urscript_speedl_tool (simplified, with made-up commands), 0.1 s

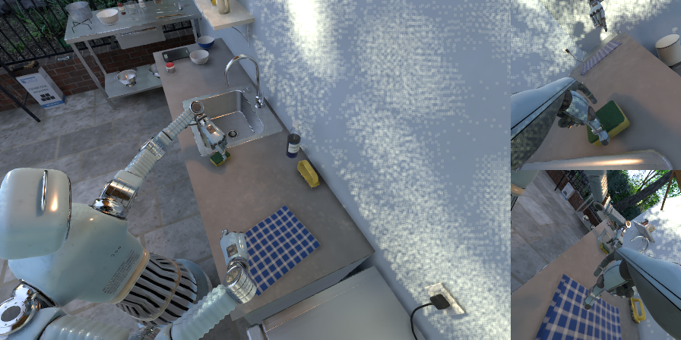R -103 851 279, 21 97 9, -40 0 92, 35, tips 16 48 128, 16 129 127, 7 70 82, -9 63 72, -20 61 63. L -225 918 798, 0 100 1, -65 -1 76, 49, tips 16 -38 127, 16 -139 127, 7 -69 82, -9 -63 71, -21 -61 63. Camera 1885, -3 80 60, 100 3 0

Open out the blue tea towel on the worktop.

right: speedl(in_tool([0.019, 0.080, 0.116, -0.09, -0.07, -0.32]), a=5)
right: rq_move(175)
right: set_thumb([0.000, 0.000, 0.000])
right: set_index([0.000, 0.000, 0.000])
right: set_middle([0.000, 0.000, 0.000])
right: set_ring([0.000, 0.000, 0.000])
right: set_little([0.000, 0.000, 0.000])
left: speedl(in_tool([0.101, -0.149, -0.078, 0.02, 0.01, -0.02]), a=5)
left: rq_move(139)
left: set_thumb([0.000, 0.000, 0.000])
left: set_index([0.000, 0.000, 0.000])
left: set_middle([0.000, 0.000, 0.000])
left: set_ring([0.000, 0.000, 0.000])
left: set_little([0.000, 0.000, 0.000])
